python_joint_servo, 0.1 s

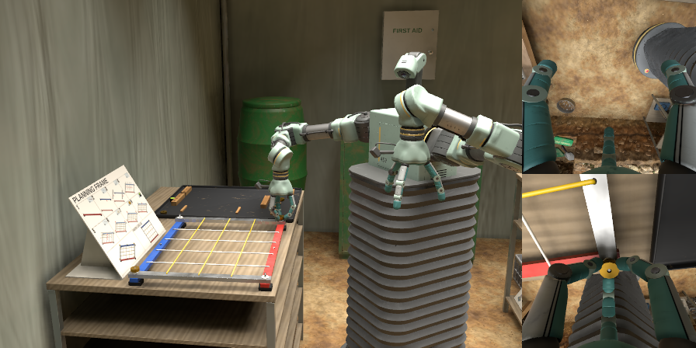R joints 71 61 -84 124 -136 104 12, 391 -288 57, 0 0 -100, -95 -31 0, 21, tips 0 -18 146, 16 10 146, -16 9 146. L joints 119 72 -90 108 -132 148 -111, 383 417 327, 0 0 -100, 0 -100 0, 142, tips 0 82 147, 71 -41 147, -71 -41 147. Torso joints 357. Base. Camera 1287 1457 743, -41 -88 -26, -90 43 -2
right.servo_j([1.247, 1.063, -1.468, 2.159, -2.375, 1.820, 0.204])
right.gripper.move(0.021)
right.move_thumb(0.000, -0.018, 0.146)
right.move_index(0.016, 0.010, 0.146)
right.move_middle(-0.016, 0.009, 0.146)
left.servo_j([2.075, 1.255, -1.576, 1.880, -2.311, 2.582, -1.932])
left.gripper.move(0.142)
left.move_thumb(0.000, 0.082, 0.147)
left.move_index(0.071, -0.041, 0.147)
left.move_middle(-0.071, -0.041, 0.147)
torso.move(0.357)
base.move(0.000, 0.000, 0.000)

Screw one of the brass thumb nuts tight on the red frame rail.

right.servo_j([1.148, 1.055, -1.337, 2.160, -2.433, 1.909, 0.845])
right.gripper.move(0.006)
right.move_thumb(0.000, -0.004, 0.139)
right.move_index(-0.002, 0.000, 0.135)
right.move_middle(0.000, -0.001, 0.136)
left.servo_j([2.075, 1.256, -1.576, 1.881, -2.311, 2.582, -1.932])
